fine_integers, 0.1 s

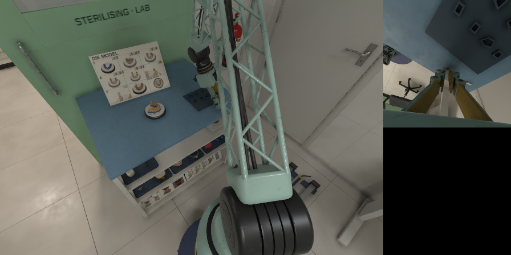R 589 -436 38, -36 -23 -91, 53 -85 0, 10. Base. Camera 43 165 761, 52 -37 -77, -58 -81 0
58878,-43554,3761,28366,8188,-6326,976,0,0,0

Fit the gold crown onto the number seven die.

58936,-43473,6261,28385,8177,-6333,11,1,5,0
